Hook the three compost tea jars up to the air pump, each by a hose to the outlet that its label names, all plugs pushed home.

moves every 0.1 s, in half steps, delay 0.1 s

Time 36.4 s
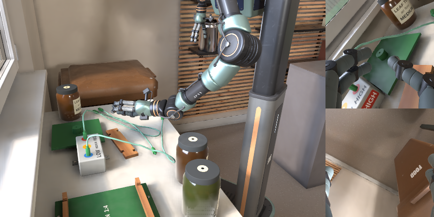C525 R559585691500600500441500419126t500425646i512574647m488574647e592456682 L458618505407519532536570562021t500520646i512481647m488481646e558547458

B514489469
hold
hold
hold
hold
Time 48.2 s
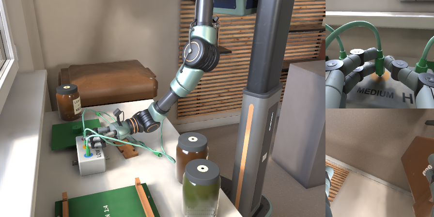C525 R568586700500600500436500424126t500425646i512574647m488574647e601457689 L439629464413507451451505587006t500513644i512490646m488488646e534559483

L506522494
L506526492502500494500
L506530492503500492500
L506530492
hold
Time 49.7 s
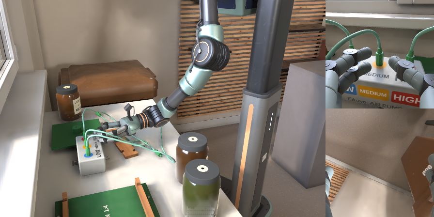C525 R567586700500600500436500424126t500425646i512574647m488574647e601456689 L450625471414507449449504586023t500521645i512481647m488481647e542558480

L544466565533472508500t500499500i500501500
L519472565541466508500
L505476565543464507500
L496480564543466504500
L491482564544466503500
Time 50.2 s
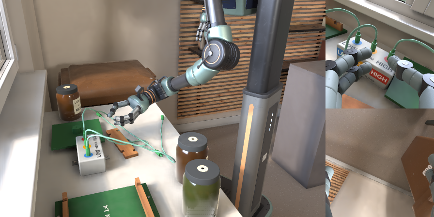C525 R567586700500600500436500424126t500425646i512574647m488574647e601457689 L459617488430522432429475565021t500520646i512481647m488481646e550559484

L487484563545468501500
L482486567546468499500
L475490570545468496500
L470492571544470495500
L465494575547472495500
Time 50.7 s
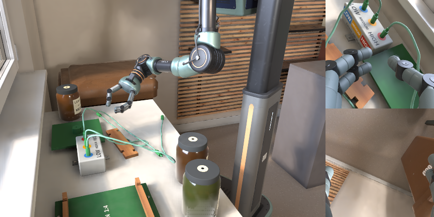C525 R567586700500600500436500424126t500425646i512574647m488574647e601456689 L454615506451552430414456526021t500520646i512482647m488481646e541565493

L463496578549472491500
L458500578548472489500
L454504577548472489500
L453508575547472488500
L453514572545474486500
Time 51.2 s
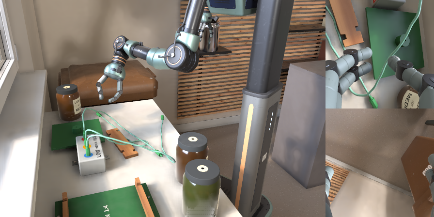C525 R567586700500600500436500424126t500425646i512574647m488574647e601456689 L443616528473582450410461484021t500520646i512482647m488481646e520567503

L453518567545474486500
L454522566547470488500
L459528559545470486500
L462532554544470488500
L467540546538470489500
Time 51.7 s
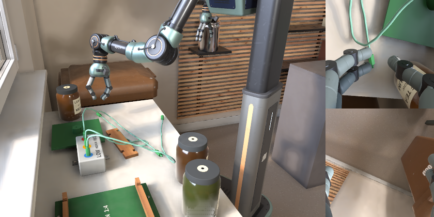C525 R567586700500600500436500424126t500425646i512574647m488574647e601456689 L431623546494598483416486448021t500520646i512482647m488481646e502562511

L478544533530474491500
L489544517517486497500
L499538504
L503524499
hold
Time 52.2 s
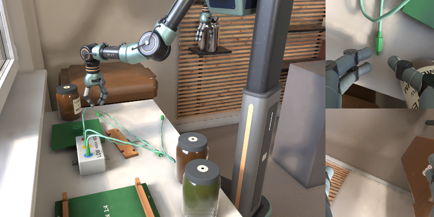C525 R567586700500600500436500424126t500425646i512574647m488574647e601456689 L426634553500600500424500435021t500520646i512482647m488481646e496560516

hold
hold
L510516488
L518534481500502500500
L517540482
L508536491
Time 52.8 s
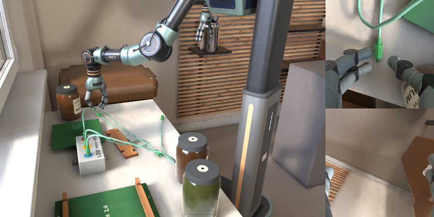C525 R567586700500600500436500424126t500425646i512574647m488574647e601456689 L428637551500600500424500435021t500520646i512482647m488481646e497561516

L505538496
L503538499
L502522501
hold
Lm500500501
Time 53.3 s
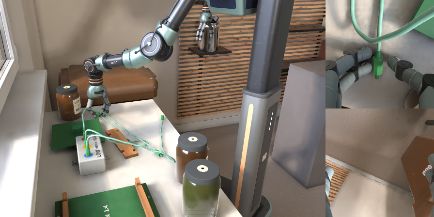C525 R568586700500600500436500424126t500425646i512574647m488574647e601456689 L429646550500600500424499436020t500519645i512482646m488482646e497561519

hold
Lt500497501i500503501m500502501
Lt500496501m500504501
Li500504500
Lt500494500i500505500m500505500
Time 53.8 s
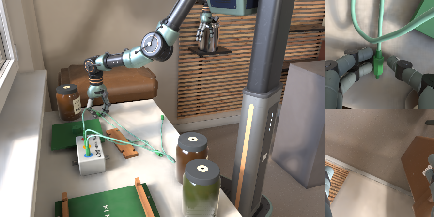C525 R568586700500600500436500424126t500425646i512574647m488574647e601457689 L429646550499600500424499436019t500519646i512483647m488483647e497561519

Lt500494500i500505500m500506500
Lt500494500i500505500
Lt500494500i500505500m500502500
Lt500497499i500501500
Lt500485493i500510495m500511495
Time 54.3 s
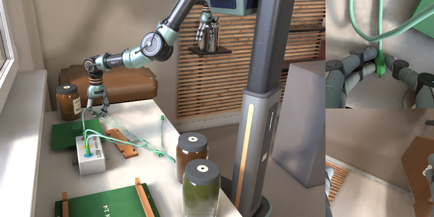C525 R568586700500600500436500424126t500425646i512574647m488574647e601457689 L428645550499600499424499436011t500515646i512488647m488487647e497561519

Lt500473485i500520490m500521490
Lt500465477i500527485m500528485
Li500526486
Lt500467479
hold
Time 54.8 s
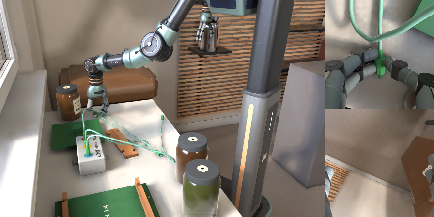C525 R568586700500600500436500424126t500425646i512574647m488574647e601457689 L429646550499600500423499436006t500513644i512490646m488488646e497561519

hold
L506484499498502499500
L505460503496508502500
L494446513488522514500
L491452521477534523500
L491458528471540529500
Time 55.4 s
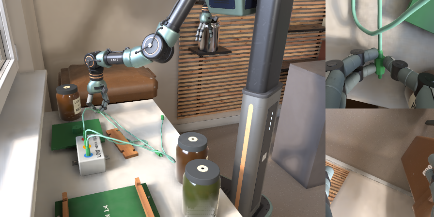C525 R567586700500600500435500424126t500425646i512574647m488574647e601456689 L428640551495600496419494442006t500512644i512490646m488488646e499562517

L490466529470538528500
L489470524468536527500
L488468518468536527500
L491462511465536527500
L492456504462534528500
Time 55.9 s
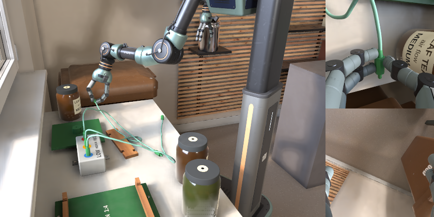C525 R567586700500600500436500424126t500425646i512574647m488574647e601456689 L424630558466591475410460480006t500512644i512490646m488488646e509567526

L494450498459532526500
L494448494458532523500
L493446493458532523500
L492448490458530523500
L489448488456530523500
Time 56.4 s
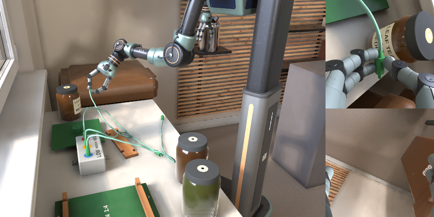C525 R567586700500600500436500424126t500425646i512574647m488574647e601456689 L422618558440570462420443520006t500512644i512490646m488488646e520571530

L488448485455530521500
L487452487453530520500
L483458486455528518500
L478466486453528517500
L474470485453528517500
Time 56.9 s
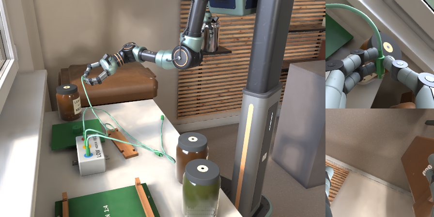C525 R567586700500600500436500424126t500425646i512574647m488574647e601456689 L417603554417537459445450566006t500512644i512490646m488488646e527572528

L471478486452526514500
L466482487452526514500
L461490486452528511500
L459500485453526510500
L459508485457522507500
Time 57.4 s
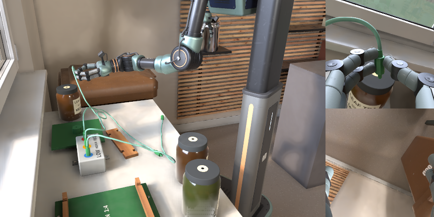C525 R567586700500600500436500424126t500425646i512574647m488574647e601456689 L409597552406512470468477592006t500512644i512490646m488488646e525571521

L460514488464518507500
L465520491478512505500
L474524492
L486516496
hold
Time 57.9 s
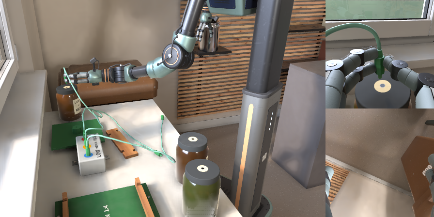C525 R567586700500600500436500424126t500425646i512574647m488574647e601456689 L399601549401499484484506598006t500512644i512490646m488488646e517569519

hold
hold
hold
L503504502
L503510507
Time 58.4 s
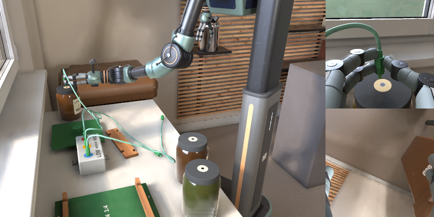C525 R567586700500600500436500424126t500425646i512574647m488574647e601456689 L398603549401499484484506598006t500512644i512490646m488488646e516569520

L502508504
L502504501
L501506498
L502506497
L502506497
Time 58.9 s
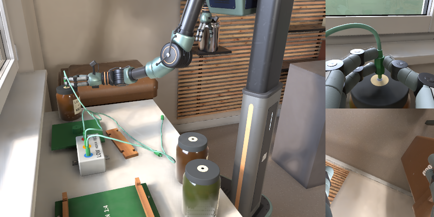C525 R567586700500600500436500424126t500425646i512574647m488574647e601456689 L398605550401500484484506598006t500512644i512490646m488488646e516569522

L501508498
L501512498498500499500
L502516497499500497500
hold
hold
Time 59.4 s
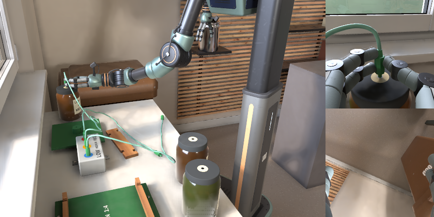C525 R568586700500600500436500424126t500425646i512574647m488574647e601456689 L398607550401499484484506598006t500512644i512490646m488488646e515569523

hold
hold
hold
L502510497499500497500
hold
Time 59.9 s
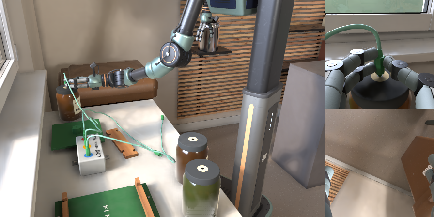C525 R568586700500600500436500424126t500425646i512574647m488574647e601457689 L398607550401499484484506598006t500512644i512490646m488488646e515569523

hold
L502516494
L502522494501500496500
L503526495
L503530495500500493500
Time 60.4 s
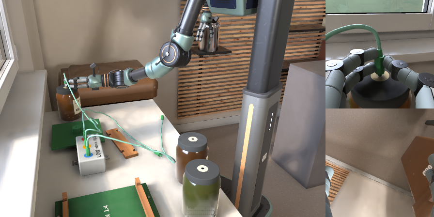C525 R568586700500600500436500424126t500425646i512574647m488574647e601456689 L398607550401499484484506598006t500512644i512490646m488488646e515569524

L503534492
L503538492501500491500
L503544492
L503542492499500490500
L503540492
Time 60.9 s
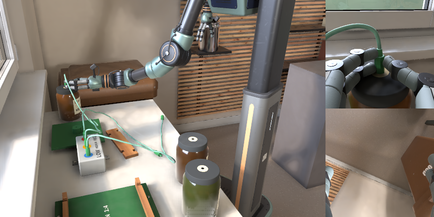C525 R568586700500600500436500424126t500425646i512574647m488574647e601457689 L398609550401500484484506598006t500512644i512490646m488488646e514569525

hold
hold
hold
hold
L502518494501500498500t500471482i500523488m500524488
L501500496501500503500t500484492i500511495m500512495
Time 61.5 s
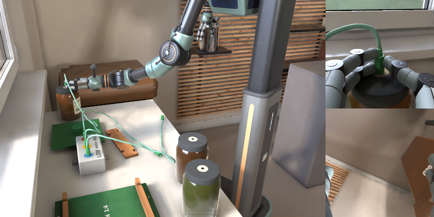C525 R568586700500600500436499424126t500425646i512574647m488574647e600456688 L398609550401500483484507598006t500512644i512490646m488488646e513569525

L499496497t500501499i500497499m500498499
L504494498t500507501i500492501m500493501
L528488502t500508502i500491501m500493501
L554482505502500501500t500507502
L587478510506498499500t500503500i500497500m500498500
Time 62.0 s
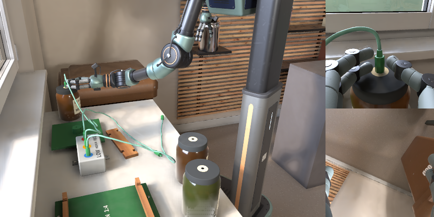C525 R567586700500600500436500424126t500425646i512574647m488574647e601456689 L401607551401500483483506598020t500519646i512483647m488482647e517570523

L603478511509494497500t500500499
L604490506523486491500i500501500
L595504501537478484500t500499500
L584516496542474480500
L576522490542474477500
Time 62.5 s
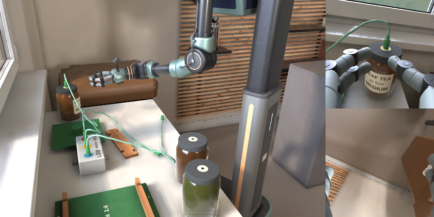C525 R567586700500600500436500424126t500425646i512574647m488574647e601456689 L427606553405513473472488595021t500520645i512481647m488481647e539572520

L573524488542474477500
L571526487540474476500
L567526486538474475500
L567528486539474473500
L567530486539474473500
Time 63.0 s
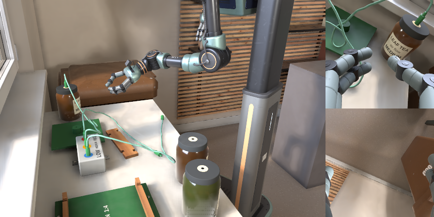C525 R567586700500600500436500424126t500425646i512574647m488574647e601456689 L446613550419546462445465576021t500520645i512482647m488481647e553571522

L567532486539474473500
L568532485538474472500
L569530486536476471500
L573530488537476469500
L576530490538474468500
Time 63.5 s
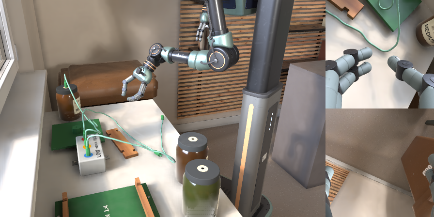C525 R567586700500600500436500424126t500425646i512574647m488574647e601456689 L466623547444577468420461546021t500520645i512482647m488481647e559569516

L576530490535474468500
L579528490534474467500
L582526492531474463500
L581522494530476462500
L573520495526476464500
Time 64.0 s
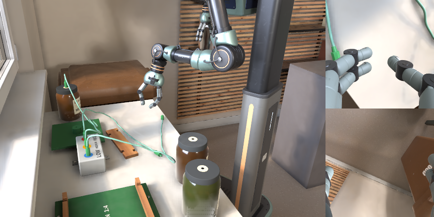C525 R567586700500600500436500424126t500425646i512574647m488574647e601456689 L488631546477596486403479514021t500520645i512482647m488481647e561566503

L564516494523478469500
L548510496515484477500
L535506497511490483500
L518502498507494490500
L506500499
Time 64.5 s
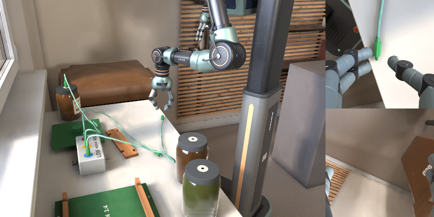C525 R567586700500600500436500424126t500425646i512574647m488574647e601457689 L501634545499600499400499498021t500520645i512482647m488481647e558561491

L500500500500500500500
hold
hold
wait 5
L500518493500502500500
L502536487500504500500
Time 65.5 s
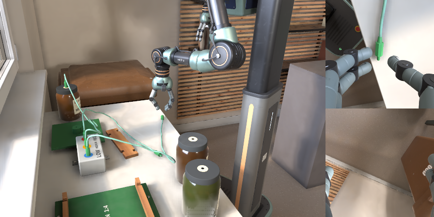C525 R567586700500600500436500424126t500425646i512574647m488574647e601457689 L502634546500600500400500497021t500520645i512482647m488481647e557561490

L503540488
L503538492
L501538498
L501536498
L501522498
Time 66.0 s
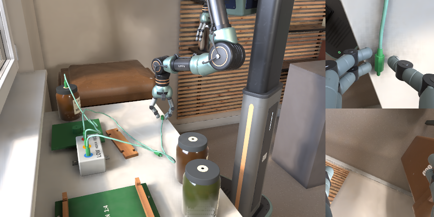C525 R567586700500600500436500424126t500425646i512574647m488574647e601457689 L502645544500600500400500498021t500520645i512482647m488481647e557562492

hold
hold
Lt500497499i500502500m500502500
Lt500490497i500507498m500507498
Lt500479491i500516494m500516494
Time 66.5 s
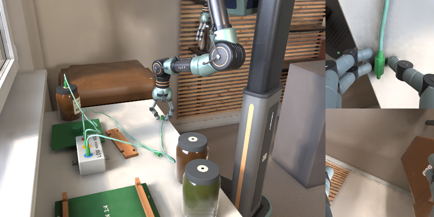C525 R568586700500600500436500424126t500425646i512574647m488574647e601457689 L502646544500600500400500498021t500520645i512482646m488481646e557562492

Lt500470484i500524490m500524490
Lt500474484i500522490m500523490
Lt500474484i500522490
hold
hold
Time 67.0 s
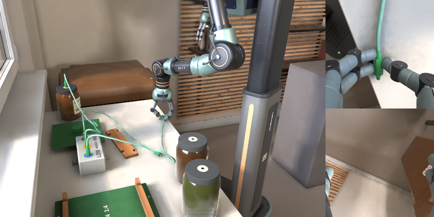C525 R568586700500600500436500424126t500425646i512574647m488574647e601457689 L503647544500600500400500498006t500510642i512488644m488486644e557562493

L497482493499500502500
L496456488495500504500
L491432463480500513500
L488424435465500520500m500524489
L488426420457498525500
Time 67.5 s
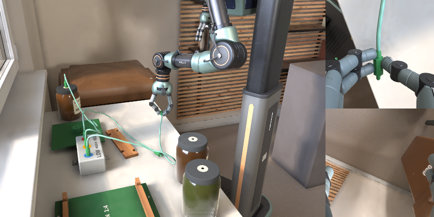C525 R567586700500600500436500424126t500425646i512574647m488574647e601457689 L500636538494599490400494499006t500510642i512488644m488486645e559561490

L486430416454496527500
L485432414452494526500
L486434416453494524500
L487436417452494526500
L490438421453494524500
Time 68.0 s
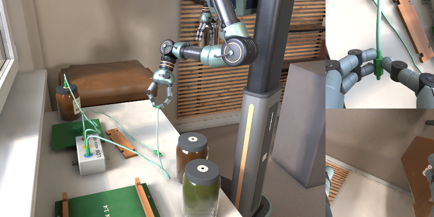C525 R567586700500600500436500424126t500425646i512574647m488574647e601457689 L496618515474583450404472502006t500510642i512488644m488486645e567557490

L493442431457496522500
L495452442462496518500
L498464456470498513500
L498474470479500510500
L498486484488500507500
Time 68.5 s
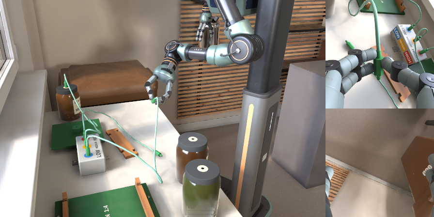C525 R567586700500600500436500424126t500425646i512574647m488574647e601457689 L495604500465557426410459511006t500510642i512488644m488486645e572555490

L499496494
hold
hold
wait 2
B500497506
B500493519
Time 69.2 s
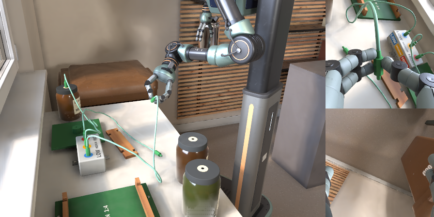C525 R567586700500600500436500424126t500425646i512574647m488574647e601457689 L494603498464554424411457512006t500510642i512488644m488486645e573555491

B499487534
B499482547
B499477557
B500474566
B500473570
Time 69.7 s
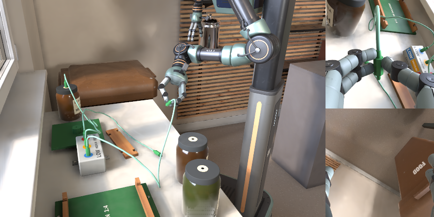C525 R553586701500600500447500415126t500425646i512574647m488574647e588457695 L509603491475554420410457500006t500510642i512488644m488486645e588555495

B500472574
L499500497 B500471574
B500474568
B500476563
B499480553
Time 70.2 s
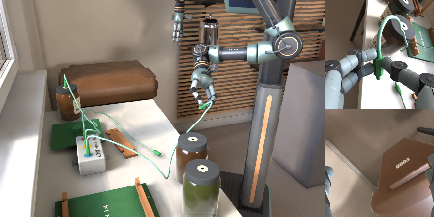C525 R527586699500600500471500404126t500425646i512574647m488574647e562457701 L539603485497554416413457476006t500510642i512488644m488486645e614555508

B499484541
B499490528
B500495513
hold
hold
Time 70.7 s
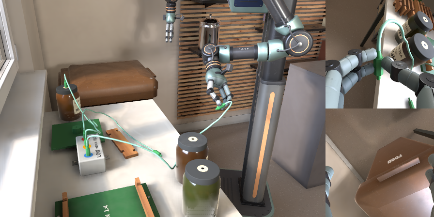C525 R514586695500600500484500401126t500425646i512574647m488574647e548456702 L555603484508554416417457465006t500510642i512488644m488486645e626555518

hold
hold
hold
L483484489494508501500
L462468475488516504500
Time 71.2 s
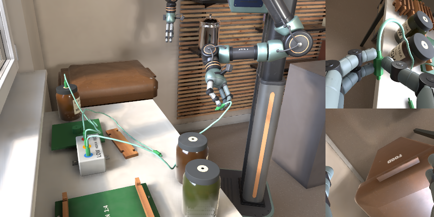C525 R514586695500600500484500401126t500425646i512574647m488574647e548457702 L554603484508553416417457465006t500510642i512488644m488486645e626555517

L439450462481524507500
L425438453475530505500
L419434449470532506500
L422436448468532505500
L419440444463534505500
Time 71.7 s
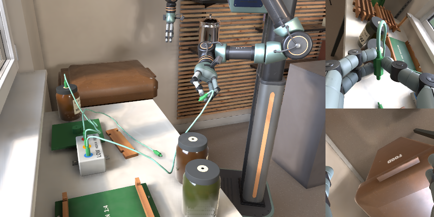C525 R514586695500600500484500401126t500425646i512574647m488574647e548457702 L535588473483534407414449497006t500510642i512488644m488486645e621555505

L423448435460534502500
L433464420458532499500
L446478404457528496500
L458492393458524494500
L471500385459524492500
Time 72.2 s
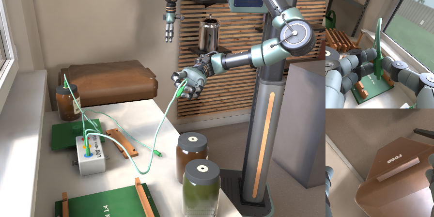C525 R514586695500600500484500401126t500425646i512574647m488574647e548457702 L516577451456499410419458540006t500510642i512488644m488486645e608544477

L491512384464522489500
L510522387471522486500
L533538395478520483500
L552550403484520477500
L565558416490520472500
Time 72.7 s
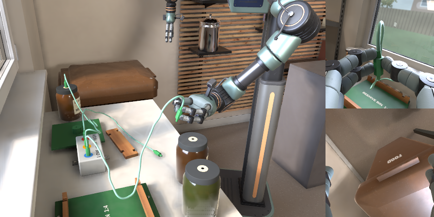C525 R514586694500600500484500401126t500425646i512574647m488574647e548457702 L516583422437483424426483565006t500510642i512488644m488486645e600529464

L567562427494520470500
L559558443497520469500
L541548463497520469500
L520542480499512480500
L506538492
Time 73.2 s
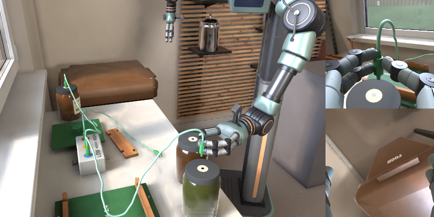C525 R514586694500600500484500401126t500425646i512574647m488574647e548457702 L530598406421498438438506579006t500510642i512488644m488486645e604528464

L498522499
L500506500
hold
hold
hold
